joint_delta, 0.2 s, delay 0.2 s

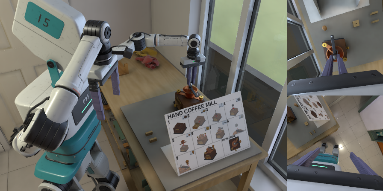R joints 133 23 -74 93 -45 115 -94, 294 -83 484, 0 0 -100, 0 -100 0, 128. L joints 108 61 -109 59 99 -92 -61, 511 533 202, 0 0 -100, -85 -52 0, 16. Torso joints 376. Base. Camera 615 -675 1001, -25 76 -60, 96 28 -4

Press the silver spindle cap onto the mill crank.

L490503501504499510501494 B500500500
